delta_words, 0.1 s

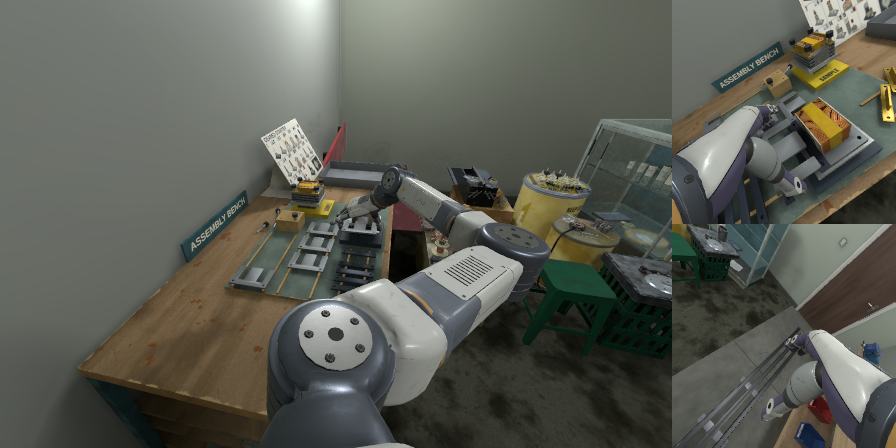R 570 281 -20, 0 100 0, 99 0 12, 96, tips 15 -12 123, 21 106 124, 4 106 125, -13 107 122, -28 104 102. L 80 457 744, 7 97 25, 93 3 -36, 96, tips 16 9 123, 23 -127 113, 3 -110 127, -13 -107 122, -39 -123 85. Base. Head 83 31. Camera 556, 0 52 85, 100 0 0

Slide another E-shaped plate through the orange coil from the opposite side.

R right 0 L right 4 down 5 away 3 tipaway 0t499493502i500500500m500504501r500503501 B500500500
